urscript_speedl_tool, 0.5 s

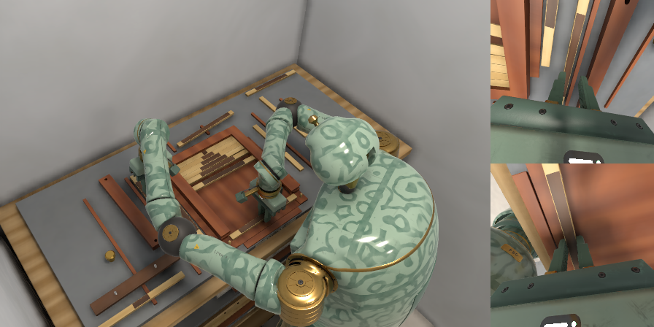R 111 1099 747, 0 100 -1, -62 1 78, 17. L -228 1041 795, -11 99 -9, -77 -14 -63, 24. Base. Camera 1137, 4 76 65, 100 -5 0

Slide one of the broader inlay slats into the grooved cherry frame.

speedl(in_tool([0.000, 0.142, -0.003, 0.00, 0.00, 0.00]), a=5) # right
rq_move(226) # right
speedl(in_tool([0.000, 0.000, 0.000, 0.00, 0.00, 0.00]), a=5) # left
rq_move(199) # left
set_base([0.000, 0.000, 0.000])
